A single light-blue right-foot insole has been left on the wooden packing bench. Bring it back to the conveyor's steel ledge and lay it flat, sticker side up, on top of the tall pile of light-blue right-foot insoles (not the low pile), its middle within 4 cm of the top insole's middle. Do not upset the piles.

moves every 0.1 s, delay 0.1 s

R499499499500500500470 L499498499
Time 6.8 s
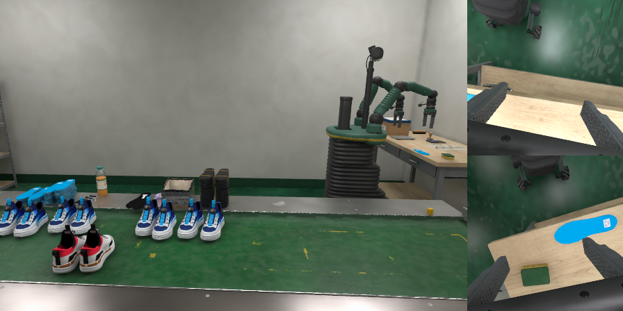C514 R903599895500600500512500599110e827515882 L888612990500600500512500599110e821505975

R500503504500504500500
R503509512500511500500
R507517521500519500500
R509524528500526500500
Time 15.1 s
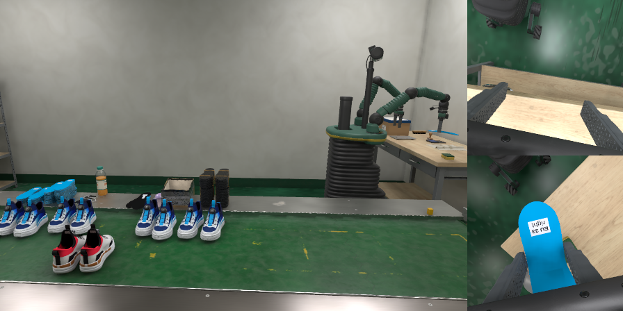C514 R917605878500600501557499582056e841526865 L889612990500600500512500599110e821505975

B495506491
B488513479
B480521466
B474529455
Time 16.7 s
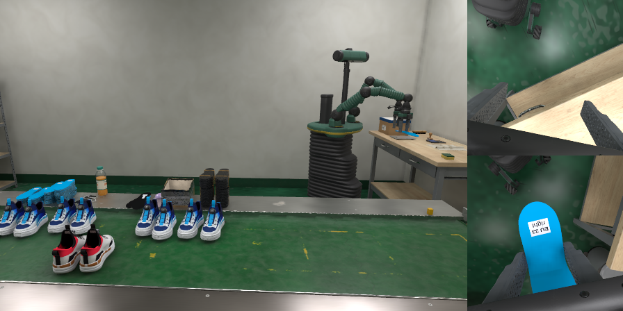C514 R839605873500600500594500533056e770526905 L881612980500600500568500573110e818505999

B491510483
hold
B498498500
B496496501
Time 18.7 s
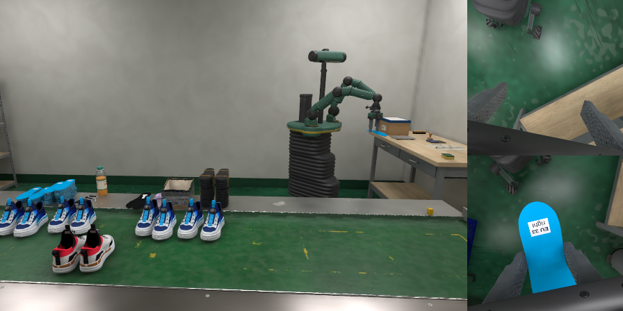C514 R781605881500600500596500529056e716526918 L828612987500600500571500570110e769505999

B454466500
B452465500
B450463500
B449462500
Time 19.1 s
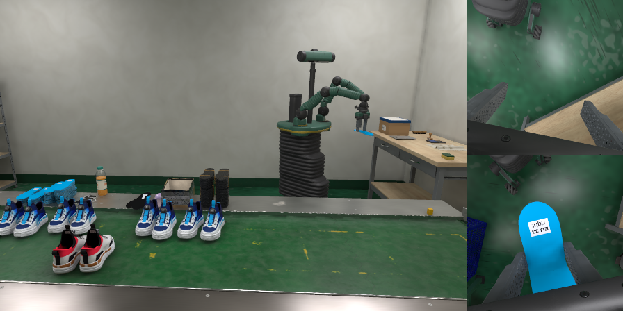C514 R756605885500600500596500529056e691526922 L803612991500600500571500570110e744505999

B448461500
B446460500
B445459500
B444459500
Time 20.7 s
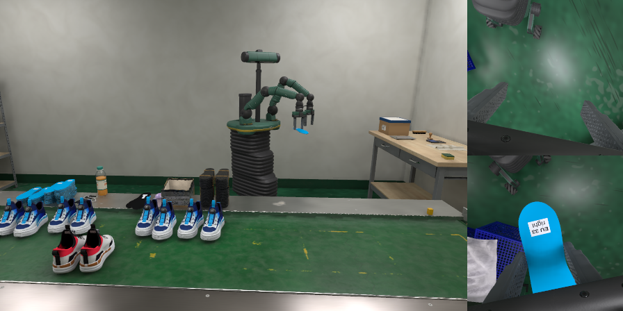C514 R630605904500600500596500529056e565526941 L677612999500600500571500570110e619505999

B441456500
B442457500
B442458500
B443458500
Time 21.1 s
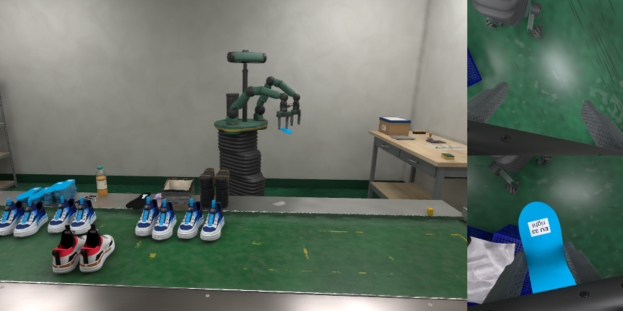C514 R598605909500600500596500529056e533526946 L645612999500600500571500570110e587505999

B444459500
B446460500
B447460500
B448461500
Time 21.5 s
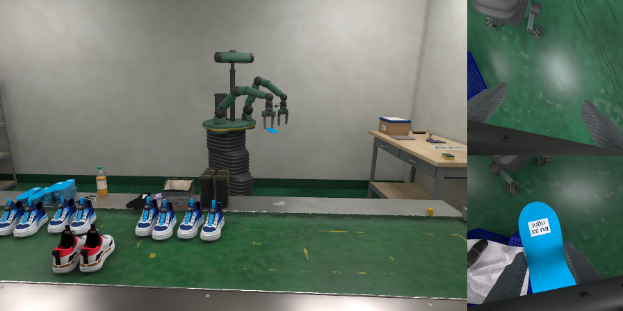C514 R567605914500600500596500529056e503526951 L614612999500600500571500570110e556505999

B449463500
B451464500
B453465500
B454466500
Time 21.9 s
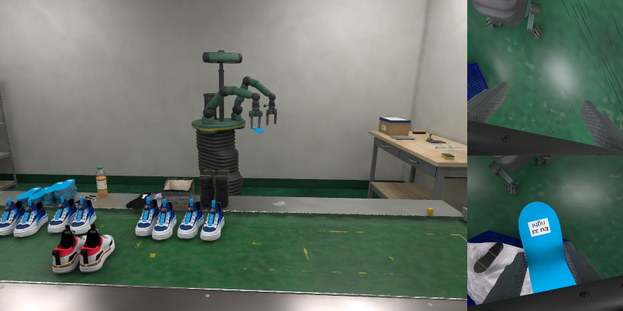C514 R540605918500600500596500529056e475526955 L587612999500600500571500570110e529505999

B456468500
B459469500
B461471500
B462472500
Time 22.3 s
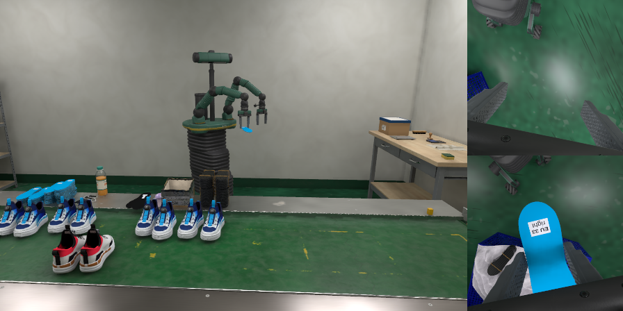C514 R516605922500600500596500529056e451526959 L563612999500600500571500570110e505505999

B464474500
B467476500
B470478500
B472479500
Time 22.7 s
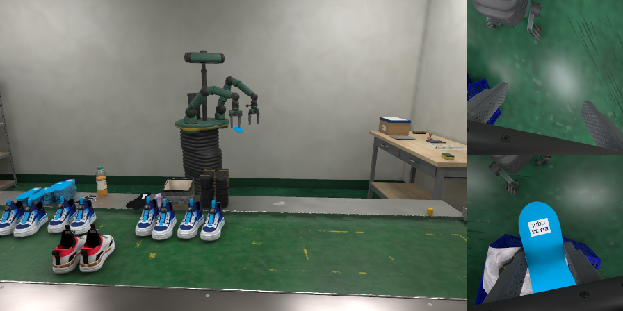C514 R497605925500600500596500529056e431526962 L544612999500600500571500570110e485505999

B475481500
B477483500
B480485500
B482487500
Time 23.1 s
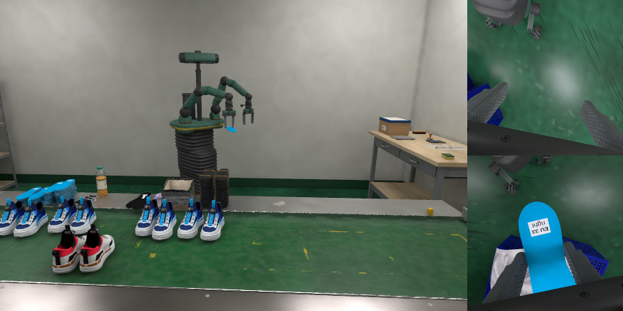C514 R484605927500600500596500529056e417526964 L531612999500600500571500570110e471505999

B485489500
B487491500
B490493500
B493495500
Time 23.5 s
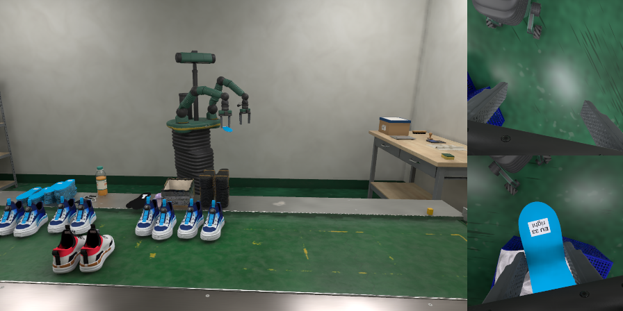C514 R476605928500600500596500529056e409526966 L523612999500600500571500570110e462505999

B496497500
B499498500
B500497499
B501493499
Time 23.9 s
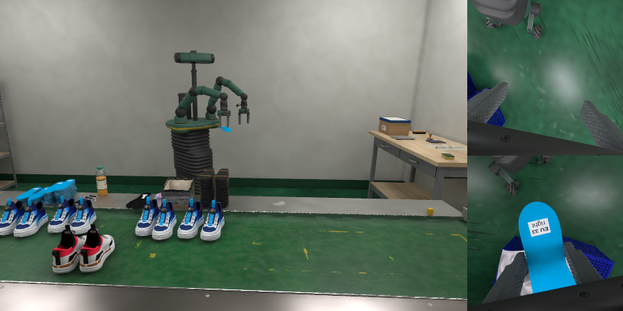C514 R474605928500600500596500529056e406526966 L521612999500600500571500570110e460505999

B501488499
B501483498
B501478497
B502473497
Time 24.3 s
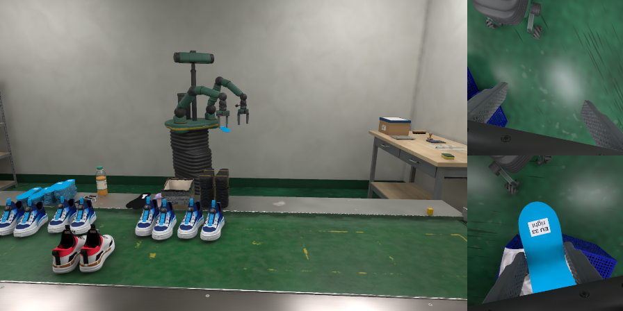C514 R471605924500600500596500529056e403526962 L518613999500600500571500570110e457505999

B502469497
B502465496
B502461495
B502457495
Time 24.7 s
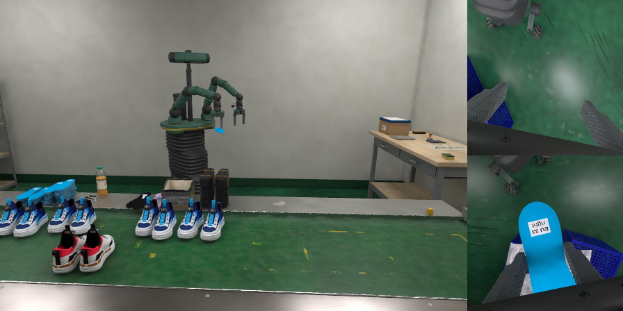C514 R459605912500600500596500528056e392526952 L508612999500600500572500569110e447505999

B502453494
B503449494
B503445493
B503442493
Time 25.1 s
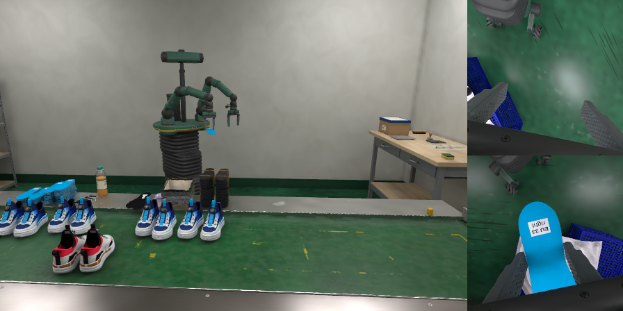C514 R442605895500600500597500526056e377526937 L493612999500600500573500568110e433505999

B503440493
B503437493
B503435492
B503433492
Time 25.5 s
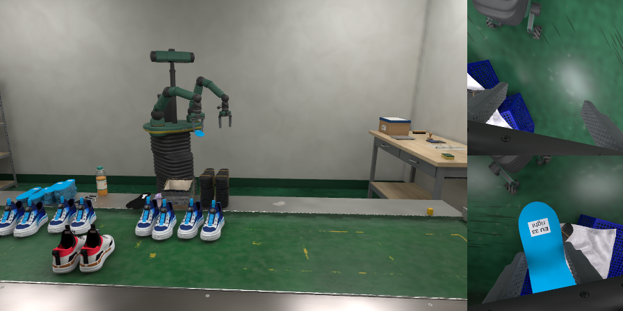C514 R420605874500600500597500524056e356526917 L473612976500600500575500566110e415505999

B504431491
B504429491
B504428491
B503427492
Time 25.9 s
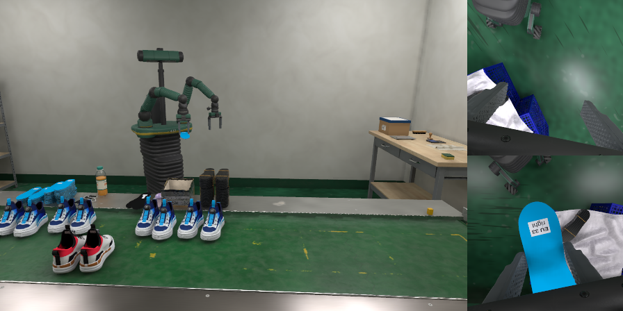C514 R394605850500600500598500521056e332526896 L450612951500600500577500564110e393505990

B503427492
B504426491
B504426491
B504427491
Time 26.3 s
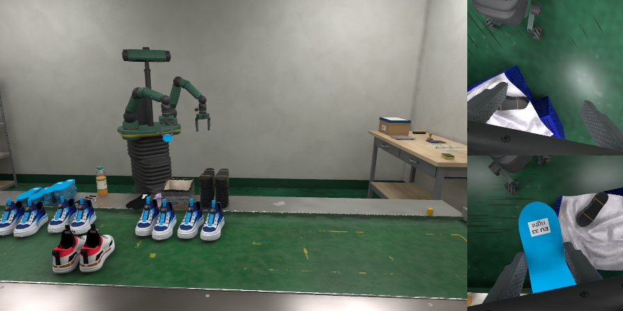C514 R366605826500600500598500518056e306526874 L424612926500600500578500562110e369505966

B503428491
B503429491
B504430492
B504432492
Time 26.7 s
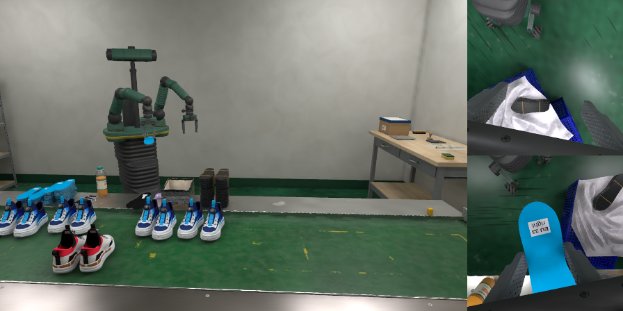C514 R338605803500600500599500516056e279526852 L399612901500600500580500560110e345505943

B503434492
B503436492
B503438493
B503441493
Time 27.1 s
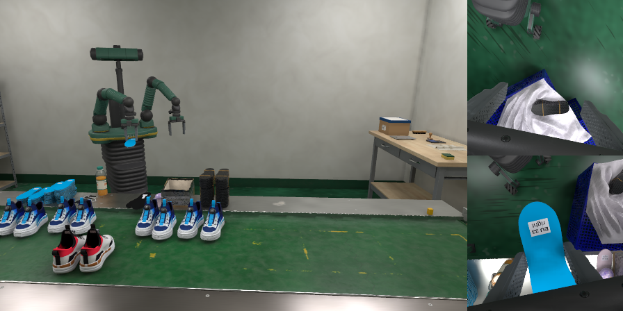C514 R312605783500600500599500513056e254526833 L376612879500600500581500558110e323505922

B503444493
B503448493
B503451494
B502455495
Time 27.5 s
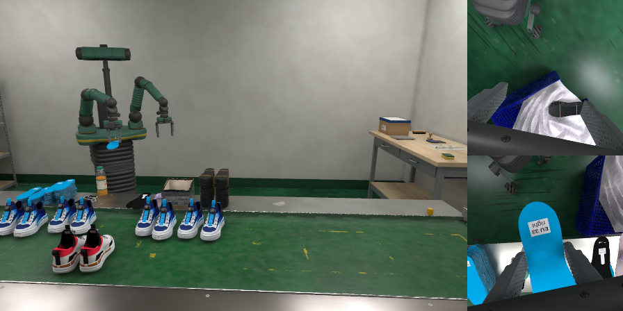C514 R290605766500600500599499511056e232526818 L355612862500600500583500556110e303505905

B502459495
B502463496
B502467496
B501472496
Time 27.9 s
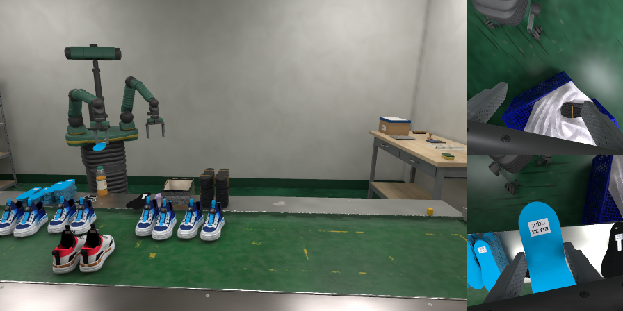C514 R274605755501600500600499510056e216526806 L341612849500600500583500555110e288505893

B501477497
B501481498
B501485498
B501490499
